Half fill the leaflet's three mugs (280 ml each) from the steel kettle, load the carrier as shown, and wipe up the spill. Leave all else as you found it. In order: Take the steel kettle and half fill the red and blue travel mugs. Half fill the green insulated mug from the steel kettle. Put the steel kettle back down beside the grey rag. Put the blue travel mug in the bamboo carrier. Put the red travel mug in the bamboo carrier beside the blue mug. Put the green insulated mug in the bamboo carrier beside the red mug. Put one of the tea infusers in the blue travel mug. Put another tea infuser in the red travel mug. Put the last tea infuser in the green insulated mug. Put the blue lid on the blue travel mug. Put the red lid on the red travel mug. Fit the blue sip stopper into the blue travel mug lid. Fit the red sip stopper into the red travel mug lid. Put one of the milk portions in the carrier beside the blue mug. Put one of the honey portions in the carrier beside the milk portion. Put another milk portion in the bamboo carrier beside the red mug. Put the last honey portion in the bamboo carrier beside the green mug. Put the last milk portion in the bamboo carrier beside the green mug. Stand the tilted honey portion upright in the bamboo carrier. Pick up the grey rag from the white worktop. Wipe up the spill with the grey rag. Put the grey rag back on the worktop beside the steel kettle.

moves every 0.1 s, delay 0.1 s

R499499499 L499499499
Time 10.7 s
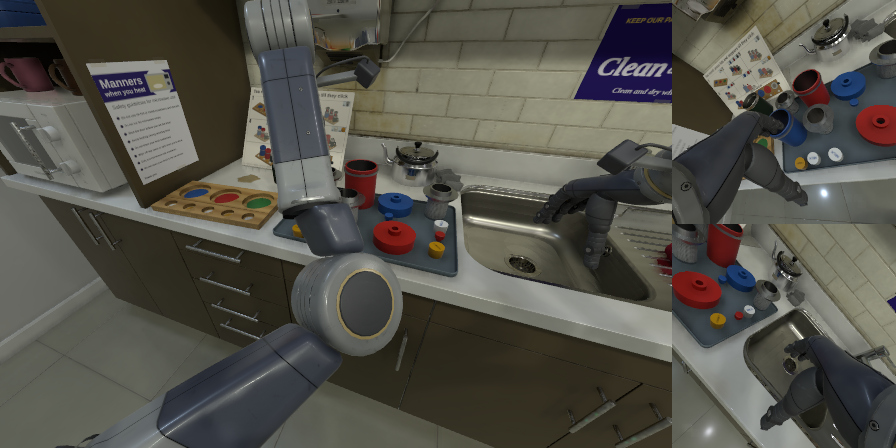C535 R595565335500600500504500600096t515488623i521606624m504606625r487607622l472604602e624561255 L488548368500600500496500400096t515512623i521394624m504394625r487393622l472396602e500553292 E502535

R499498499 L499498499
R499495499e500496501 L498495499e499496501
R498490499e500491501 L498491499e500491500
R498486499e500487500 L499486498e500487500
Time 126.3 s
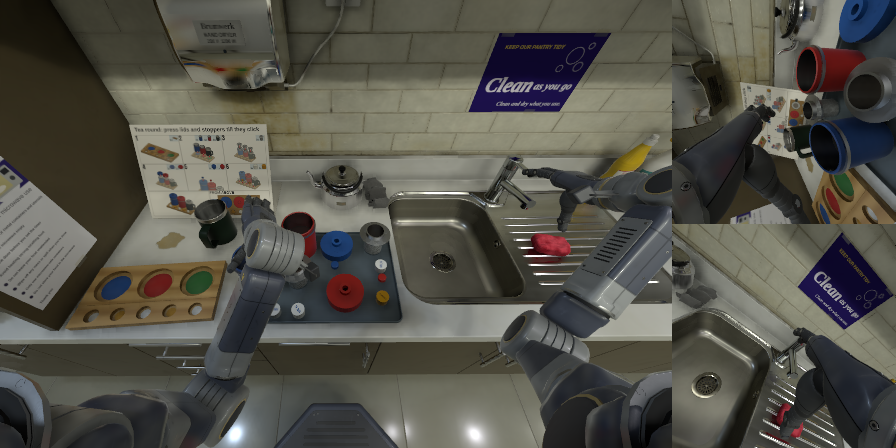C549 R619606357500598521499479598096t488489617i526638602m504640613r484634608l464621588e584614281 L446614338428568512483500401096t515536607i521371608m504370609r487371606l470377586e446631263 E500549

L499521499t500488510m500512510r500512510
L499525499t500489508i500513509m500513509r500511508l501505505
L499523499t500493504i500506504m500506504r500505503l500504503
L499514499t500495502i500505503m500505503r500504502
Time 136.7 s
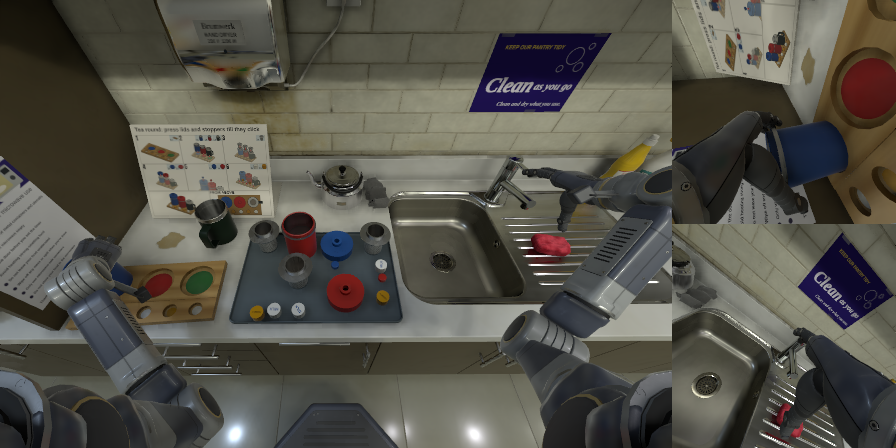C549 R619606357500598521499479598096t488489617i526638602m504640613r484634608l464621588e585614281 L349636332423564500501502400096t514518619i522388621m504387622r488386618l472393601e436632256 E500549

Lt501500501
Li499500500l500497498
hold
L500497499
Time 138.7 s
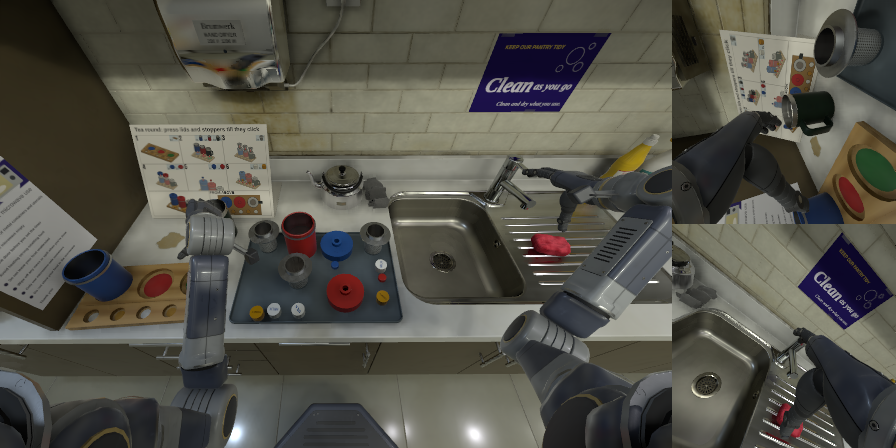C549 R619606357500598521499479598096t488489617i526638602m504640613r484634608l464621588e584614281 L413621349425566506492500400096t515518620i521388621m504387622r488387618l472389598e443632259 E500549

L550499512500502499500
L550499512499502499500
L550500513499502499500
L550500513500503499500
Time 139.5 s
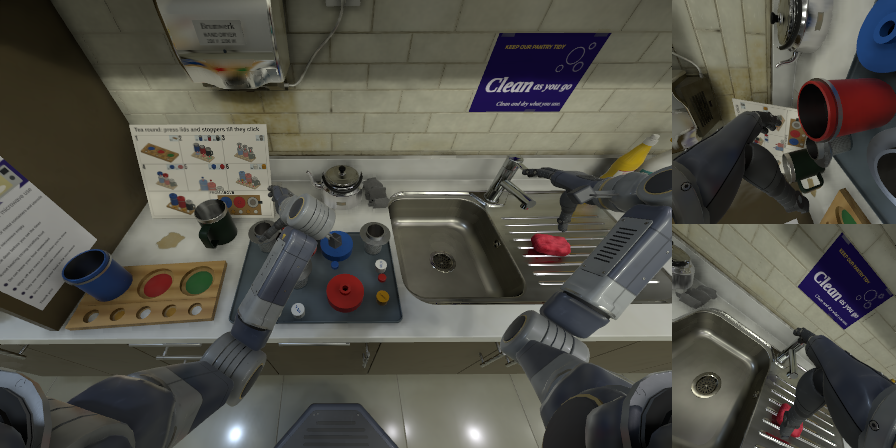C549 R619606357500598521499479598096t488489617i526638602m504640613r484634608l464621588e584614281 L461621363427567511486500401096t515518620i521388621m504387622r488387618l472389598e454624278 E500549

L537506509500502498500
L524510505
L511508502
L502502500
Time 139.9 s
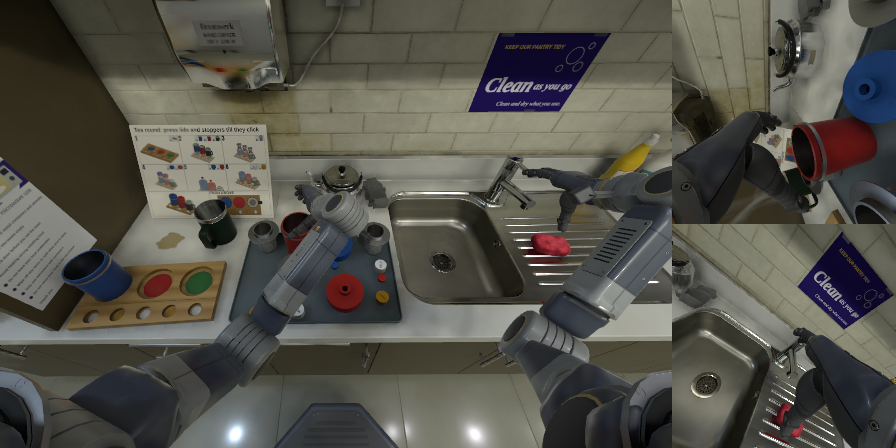C549 R619606357500598521499479598096t488489617i526638602m504640613r484634608l464621588e584614281 L473625366428568511484500401096t515518620i521388621m504387622r488387618l472389598e458621282 E500549

L499500499500501500500
hold
hold
hold
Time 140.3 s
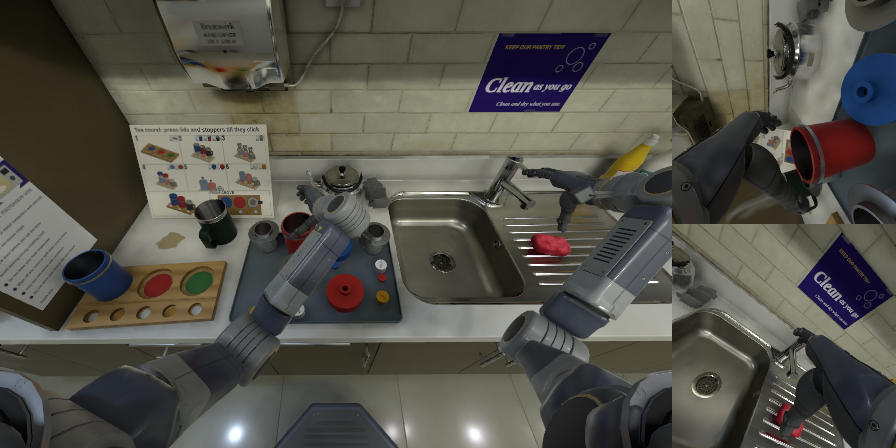C549 R619606357500598521499479598096t488489617i526638602m504640613r484634608l464621588e584614281 L473625366428568512483500401096t515518620i521388621m504387622r488387618l472389598e458621282 E500549

hold
L498499499
L497499499
hold
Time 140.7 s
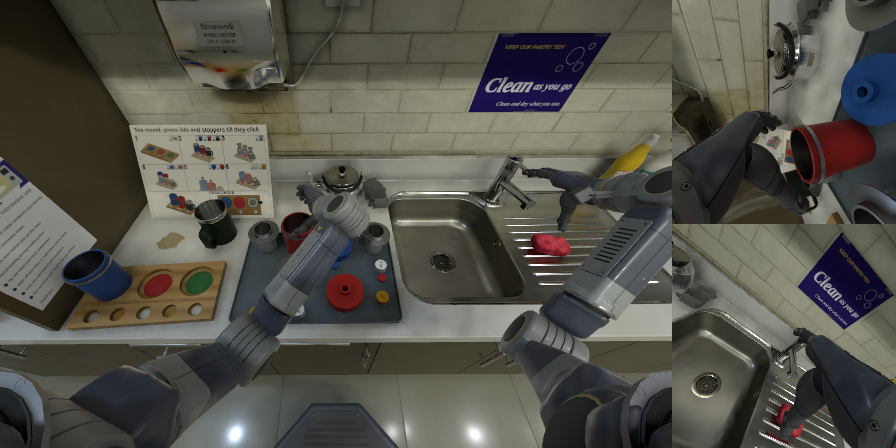C549 R619606357500598521499479598096t488489617i526638602m504640613r484634608l464621588e584614281 L473625366428568512483500401096t515518620i521388621m504387622r488387618l472389598e458621282 E500549

hold
hold
L499509499
L499518499
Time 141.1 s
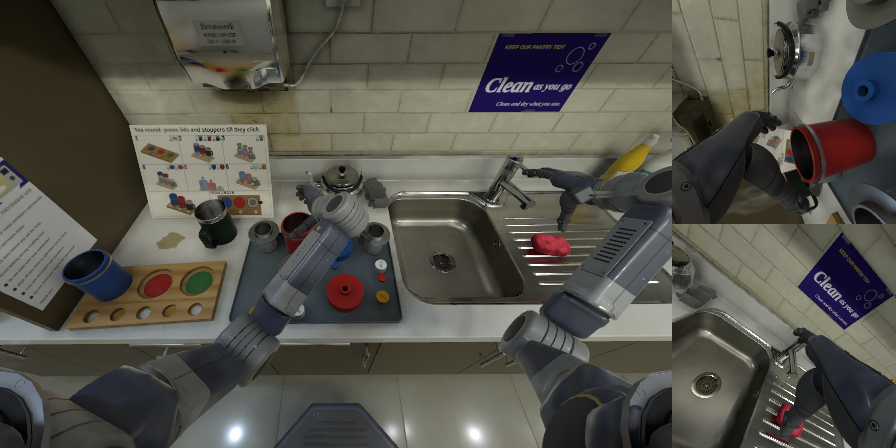C549 R619606357500598521499479598096t488489617i526638602m504640613r484634608l464621588e584614281 L473626366428568512483500401096t515518620i521388621m504387622r488387618l472389598e457622282 E500549

L498520498l500501500
L499519499
L499518499
L499515499l500499500
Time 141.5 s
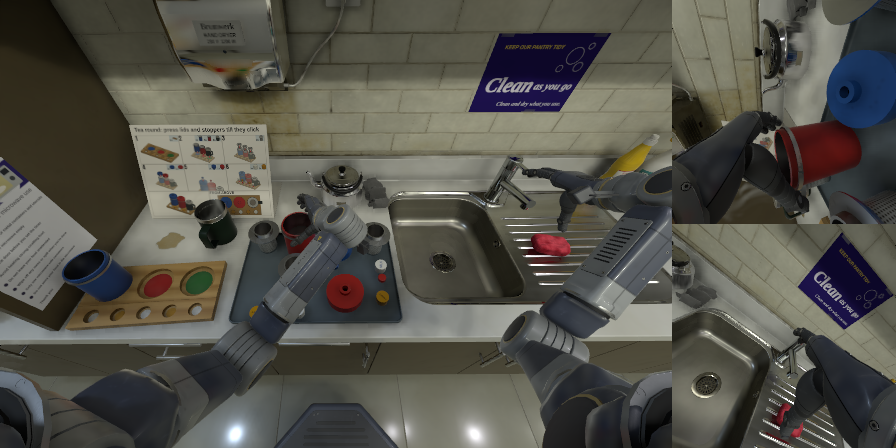C549 R619606357500598521499479598096t488489617i526638602m504640613r484634608l464621588e584614281 L473635366428568512483500401096t515518620i521388621m504387622r488387618l472391598e456623279 E500549

L499508498
L499502499
hold
hold
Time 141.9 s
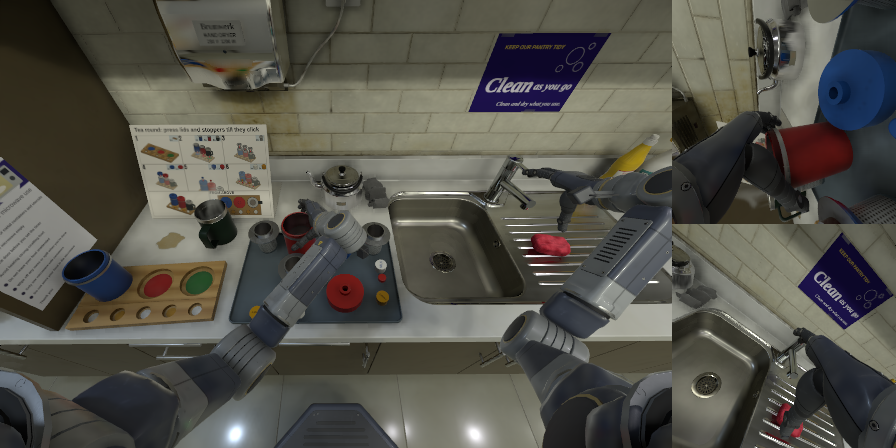C549 R619606357500598521499479598096t488489617i526638602m504640613r484634608l464621588e584614281 L473637366428568512483500401096t515518620i521388621m504387622r488387618l472390598e456624278 E500549

Lt500496502i500503502m500505502r500505503l500508505
Lt500494503i500504503m500506503
Li500505503r500506503
Lt500494502i500507503m500505501r500506501
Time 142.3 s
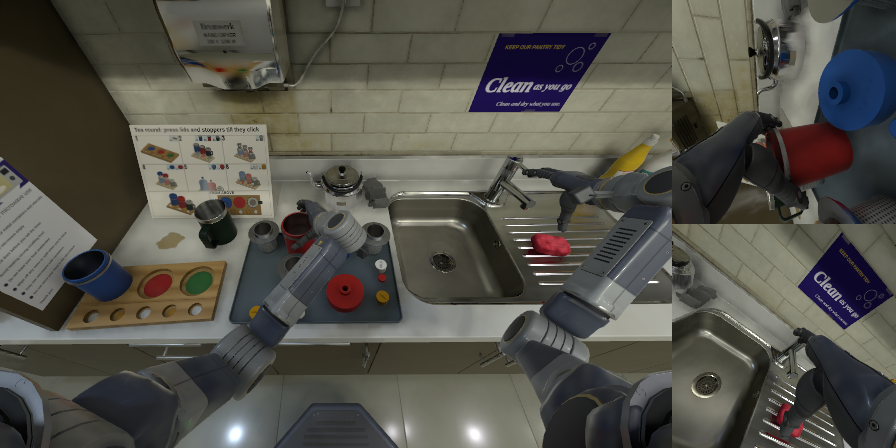C549 R619606357500598521499479598096t488489617i526638602m504640613r484634608l464621588e584614281 L473637366428568512483500401096t515515622i521390623m504392624r488391621l472397603e456624278 E500549

Lt500499500i500507502m500505500r500506500
Lm500504500r500505500
Li500503501m500506501r500505500l500496498
Li500506500m500506500r500506500
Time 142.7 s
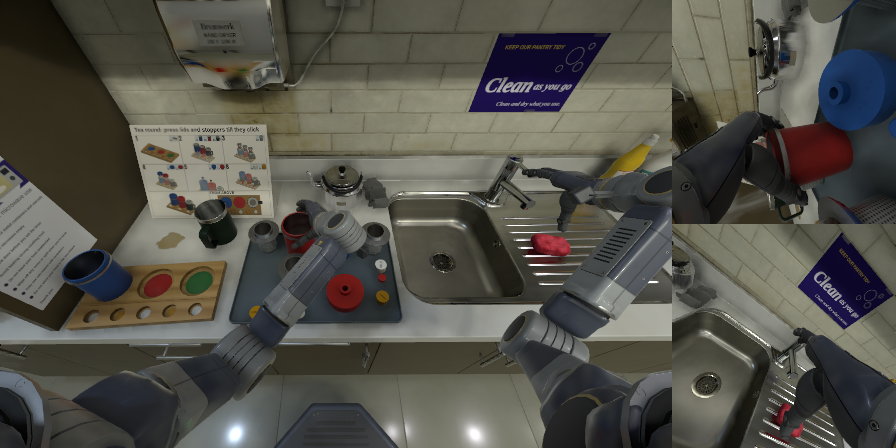C549 R619606357500598521499479598096t488489617i526638602m504640613r484634608l464621588e584614281 L473637366428568512483500401096t515513623i521398625m504397625r488398621l472398603e456624278 E500549

Lt500501500
Lm500505500r500505500
Li500504500m500506500r500506500
Li500506500r500501500
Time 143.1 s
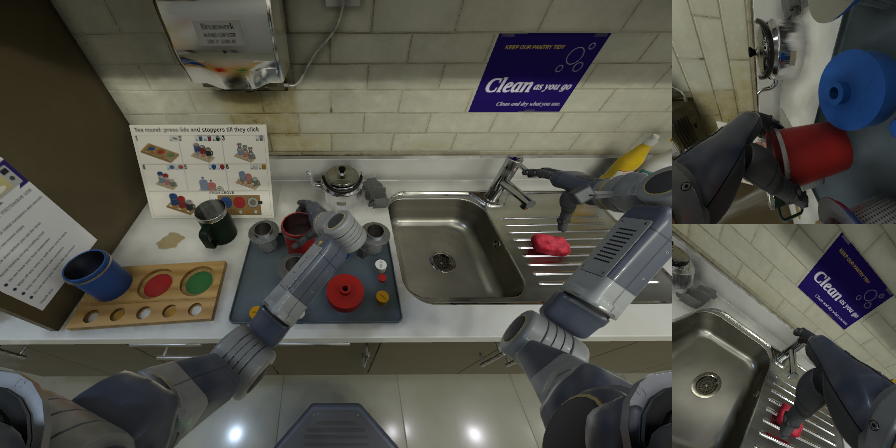C549 R619606357500598521499479598096t488489617i526638602m504640613r484634608l464621588e584614281 L473637366428568512483500401095t515515622i521404625m504404625r488404621l472394601e456624278 E500549

Lm500499500
Lt500480505i500508501m500504500r500503501l500502501
Lt500461505i500517501m500509500r500505501l500503502
Lt501446501i500526500m500515499r500507501
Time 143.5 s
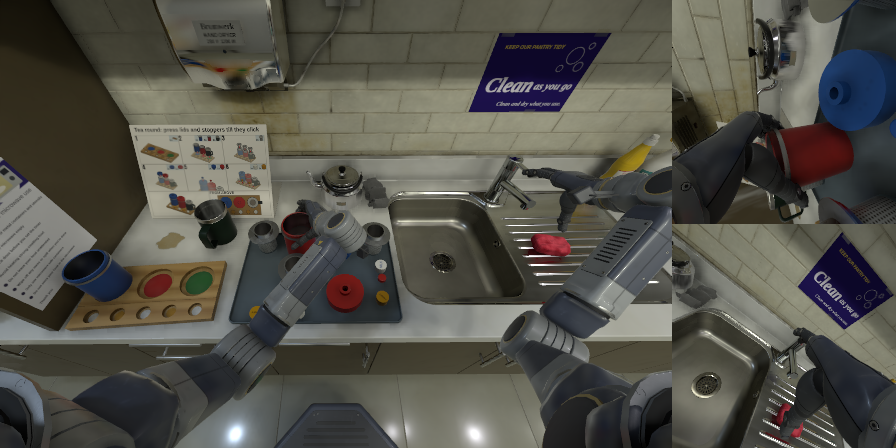C549 R619606357500598521499479598096t488489617i526638602m504640613r484634608l464621588e584614281 L473637366428568512483500401089t516510624i521405625m504405625r487404622l472395602e456624278 E500549

Lt500452500i500528499m500516499r501508500l500501500
Lt500454499i499533498m500521498l500501501
Lt499455499l500503501
Lr502509501l500503502
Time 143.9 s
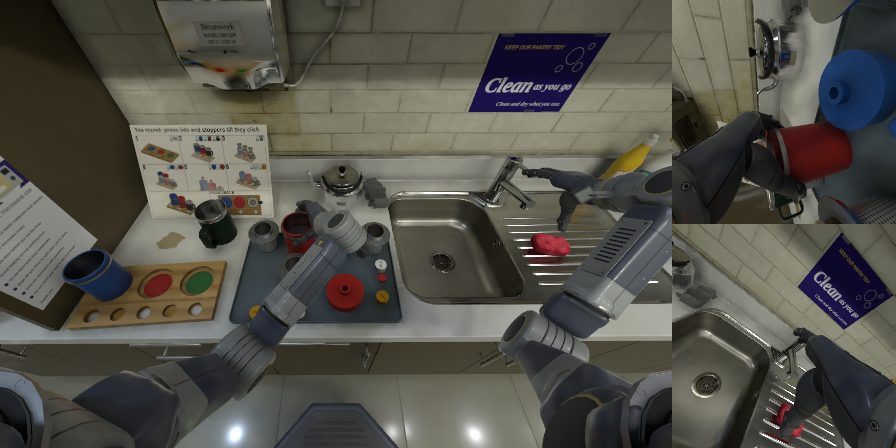C549 R619606357500598521499479598096t488489617i526638602m504640613r484634608l464621588e584614281 L473637366428568512483500401084t517503625i521405625m504404625r487405621l472398604e456624278 E500549

Ll500499499
Lt499455499l500496498
L498498499
L498488499
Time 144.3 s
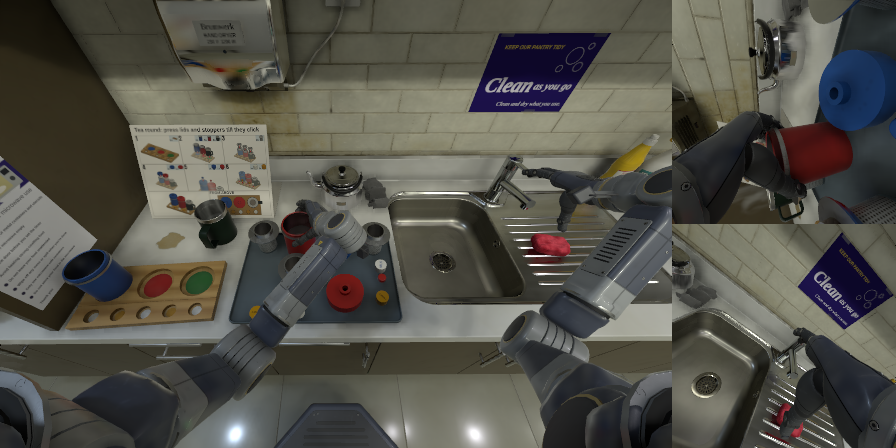C549 R619606357500598521499479598096t488489617i526638602m504640613r484634608l464621588e584614281 L473637366428568512483500401084t517504625i521405625m504405626r487405622l472397603e456624278 E500549

L498474499t497455499l500501500
L499459499
L498451497
L490453495500499500500l500498499
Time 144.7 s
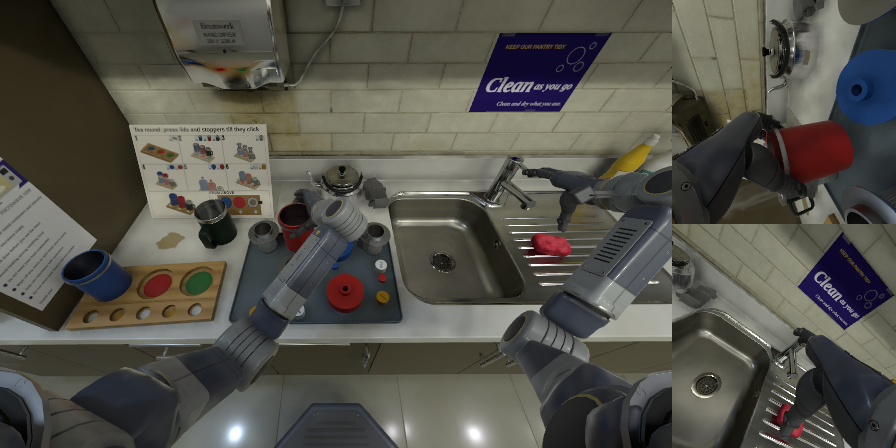C549 R619606357500598521499479598096t488489617i526638602m504640613r484634608l464621588e584614281 L472623365428568512483500401084t517504625i521405625m504405626r487406622l472397602e458621282 E500549

L480461492
L466475488500498501500t496456499
L456487485500497501500
L453495484500497501500
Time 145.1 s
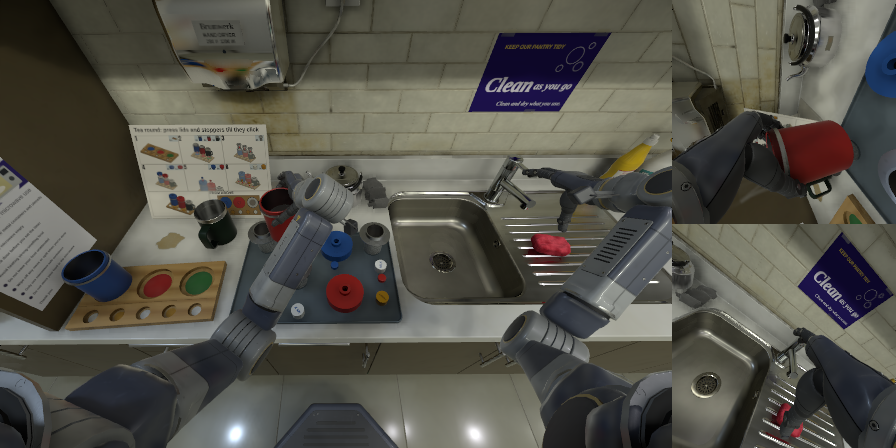C549 R619606357500598521499479598096t488489617i526638602m504640613r484634608l464621588e584614281 L459611361427568510486499401084t517504625i521405625m504405626r487406622l472395602e454621282 E500549

L454497484500498502500
L455498485500498502500t495456499r503508500
L455499485500497501500
L455499484500497501500
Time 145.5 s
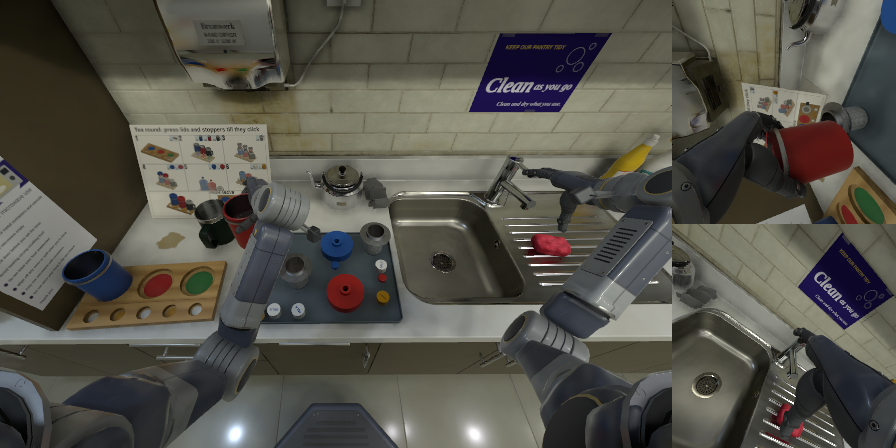C549 R619606357500598521499479598096t488489617i526638602m504640613r484634608l464621588e584614281 L442611356426567508489499401084t516504625i521405625m504405626r487406622l472395602e449625277 E500549

L455499484500497502500
L455499484
L455499484501498501500
L455498484501497501500
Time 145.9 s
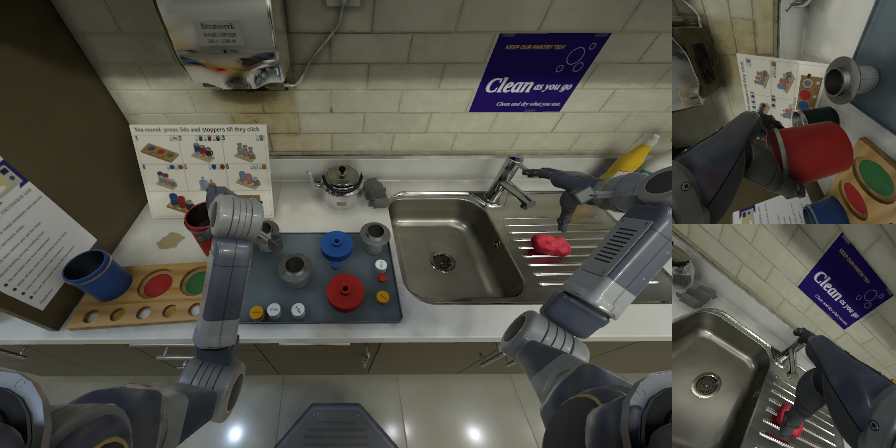C549 R619606357500598521499479598096t488489617i526638602m504640613r484634608l464621588e584614281 L422611349425566505492499400084t515504625i521405625m505405626r487405622l472395602e444629269 E500549

L455498484500497502500
L455498485500498502500
L455499485500498501500
L455498484500497501500
